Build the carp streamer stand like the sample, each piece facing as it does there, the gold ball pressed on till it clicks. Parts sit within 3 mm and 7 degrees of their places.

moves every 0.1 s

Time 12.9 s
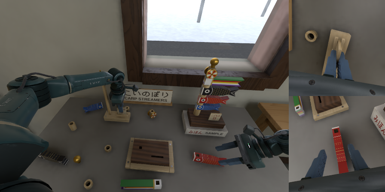C538 R575632318428568514520500598048e623555246 L470633379500600500491500400005e420559326

L501491500
L502482498
L507476490e494488500
L514475480e492486499
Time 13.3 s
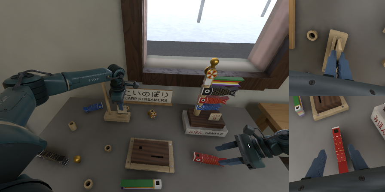C538 R575632318428568514520500598048e623555246 L472626377500600500491500400005e419556326

L525486466e494494498
L533500454
L537507450
L537508449
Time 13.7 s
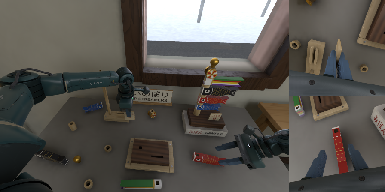C538 R575632318428568514520500598048e623555246 L485624359500600501491501400005e419556326

L537507449
L536507450
L535507452
L532506456
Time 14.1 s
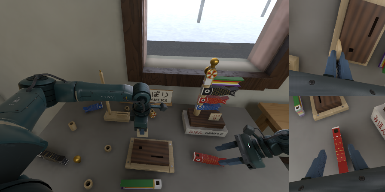C538 R575632318428568514520500598048e623555246 L501627337500600501491501400005e427561328

L524504467499500500500
L515502480
L507501491
hold
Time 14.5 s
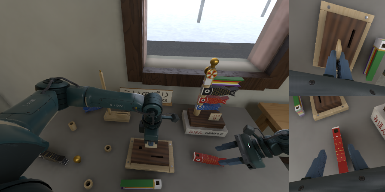C538 R575632318428568514520500598048e623555246 L508628327500600500491500400005e434564329

hold
hold
L503501496
L506503491
L510505486500501500500
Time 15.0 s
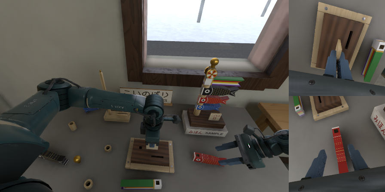C538 R575632318428568514520500598048e623555246 L510629325500600500491500400005e435564329

L512506483
L511505484
L508503489e510501501
L504501495
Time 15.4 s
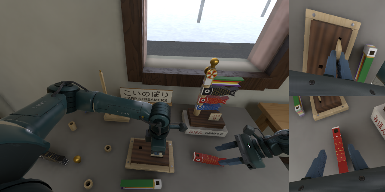C538 R575632318428568514520500598048e623555246 L514631319500600500490500400005e440567330

L501500499
hold
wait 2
L500502500
L500503501
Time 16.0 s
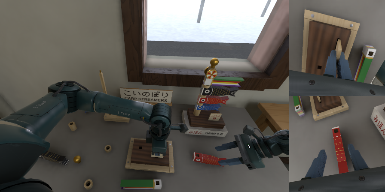C538 R575632318428568514520500598048e623556246 L514631319500600500491500400005e440567330

L500504501501501500500
L500505500
L500506500500500500500
L500506500
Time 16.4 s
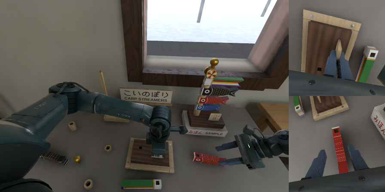C538 R575632318428568514520500598048e623556246 L514633319500600501490501401005e441568329

L500505500
L500505500
L500505500
L500505500
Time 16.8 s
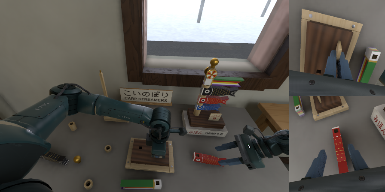C538 R575632318428568514520500598048e623556246 L515635319500600501490501401005e441569329

L500505500
L500500500
hold
hold
